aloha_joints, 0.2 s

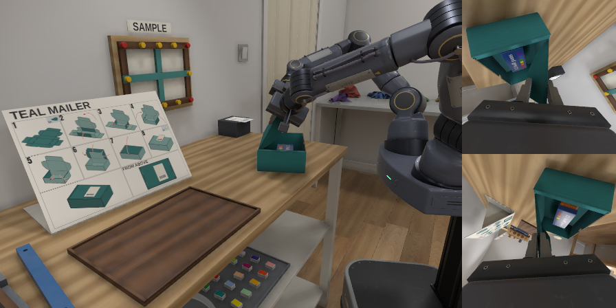R joints 32 36 45 92 6 40 -108, 559 -90 166, 29 74 -60, -90 -1 -45, 5. L joints 31 34 40 94 13 40 -115, 550 101 159, 29 -74 -60, 89 -1 45, 30. Torso joints 447. Base. Camera 530 1067 380, 17 -93 -32, -99 -17 -2
[0.548, 0.586, 0.704, 1.643, 0.232, 0.705, -2.001, 0.28, 0.554, 0.630, 0.780, 1.604, 0.111, 0.703, -1.879, 0.04, 0.447, 0.000, 0.000, 0.000]

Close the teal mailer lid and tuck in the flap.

[0.676, 0.585, 0.818, 1.783, 0.278, 0.532, -2.187, 0.27, 0.677, 0.623, 0.885, 1.752, 0.136, 0.516, -2.036, 0.00, 0.447, 0.000, 0.000, 0.000]
